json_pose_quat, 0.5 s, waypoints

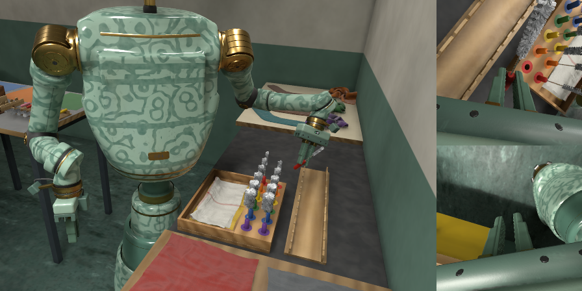R 247 -237 46, 13 -1 -99, -99 9 -13, 15. L 121 492 127, 31 -38 -87, -13 -93 35, 13. Base. Camera 987 -77 646, -86 26 -43, 27 96 5
{"right": {"position": [0.247, -0.237, 0.046], "rotation": [0.044, -0.674, 0.736, -0.050], "gripper": 0.015}, "left": {"position": [0.121, 0.492, 0.127], "rotation": [0.188, 0.967, -0.033, 0.168], "gripper": 0.013}, "base": [0.000, 0.000, 0.000]}

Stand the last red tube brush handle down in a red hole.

{"left": {"position": [0.119, 0.441, 0.128], "rotation": [0.183, 0.887, -0.248, 0.344], "gripper": 0.009}, "base": [0.000, 0.000, -0.001]}
